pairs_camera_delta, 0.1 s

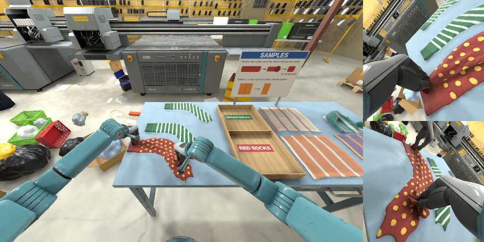R -3 187 594, 0 74 67, -55 -56 62, 0, tips 16 39 126, 22 53 126, 5 50 125. L -254 109 683, 0 74 67, 1 67 -74, 0, tips 14 -36 125, 22 -49 125, 6 -50 125. Base. Head 0 42. Camera 1384, 0 -74 -67

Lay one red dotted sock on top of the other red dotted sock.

R: position x=-5 y=+4 z=-4 thumb thumb_x=+4 thumb_y=+42 thumb_z=-21 index index_x=-4 index_y=-28 index_z=-14 middle middle_x=+0 middle_y=-12 middle_z=-7 | L: position x=-2 y=+3 z=-3 rotation rx=-0.1 ry=-0.1 rz=-0.1 grip=+1 thumb thumb_x=+6 thumb_y=-41 thumb_z=-21 index index_x=-4 index_y=+25 index_z=-13 middle middle_x=-1 middle_y=+11 middle_z=-6 | head pan=+0.1 tilt=-0.1
